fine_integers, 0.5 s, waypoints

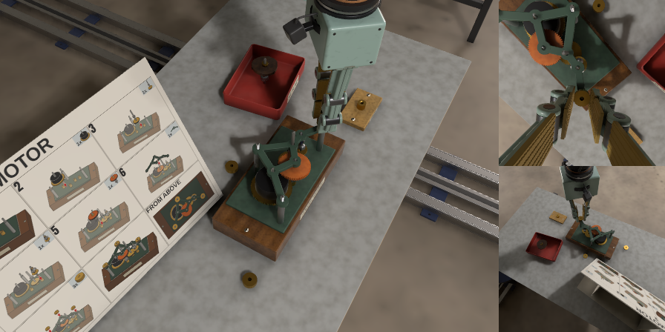R 722 381 147, 0 0 -100, -77 -64 0, 24. Camera 1309 573 834, -50 -30 -81, -51 86 0
72230,38108,14691,-28436,13287,-32,2351

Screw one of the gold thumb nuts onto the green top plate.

72233,38138,14713,-20769,23598,-24,1794
